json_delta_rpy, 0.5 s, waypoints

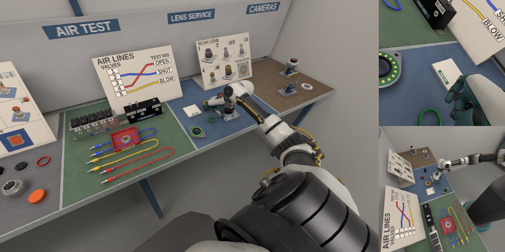R 473 -510 916, 0 0 -100, 93 36 1, 32, tips 15 14 108, 16 79 109, 6 43 75, -10 40 66, -21 39 60. Base. Head -36 46. Camera 66 -53 1477, 55 -41 -73, -59 -81 1

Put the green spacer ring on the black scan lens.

{"arm": {"position": {"x": 0.2, "y": 0.5, "z": -36.8}, "thumb": {"thumb_x": 0.0, "thumb_y": 0.0, "thumb_z": -0.4}, "index": {"index_x": -0.3, "index_y": -0.3, "index_z": -0.4}, "middle": {"middle_x": 0.0, "middle_y": 0.0, "middle_z": 0.1}, "ring": {"ring_x": -0.1, "ring_y": 0.0, "ring_z": -0.1}, "little": {"little_x": 0.4, "little_y": 0.2, "little_z": 0.4}}}
